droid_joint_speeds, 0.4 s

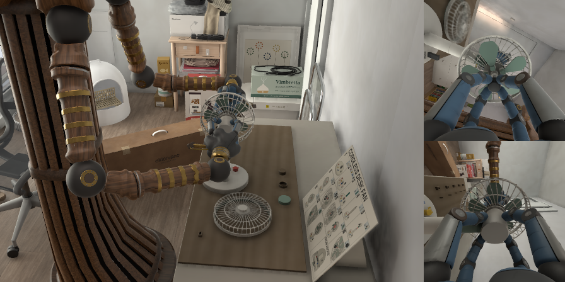R joints 80 36 -111 98 126 -58 -50, 524 -9 1057, 1 100 -2, 73 1 68, 50, tips 0 -33 178, 35 1 178, 0 36 177, -35 1 178. L joints 93 18 -90 91 109 -93 160, 527 137 1057, -1 -100 1, 94 -1 35, 23, tips 0 20 179, 20 0 179, -1 -23 178, -23 -1 179. Torso joints 534. Base. Camera 623 -1470 1886, -9 85 -52, 99 10 0

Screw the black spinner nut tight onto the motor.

[0.00, 0.00, 0.00, 0.00, 0.00, 0.00, 0.00, 0.82, 0.000, 0.000, 0.000, 0.000, 0.000, 0.000, 0.000, 0.000, 0.000, 0.000, 0.000, 0.000, -0.11, 0.01, 0.03, 0.00, -0.02, 0.04, 0.01, 0.96, 0.000, 0.000, 0.000, 0.000, 0.000, 0.000, 0.001, 0.002, -0.004, 0.000, 0.000, 0.000, 0.000, 0.000, 0.000, 0.000]
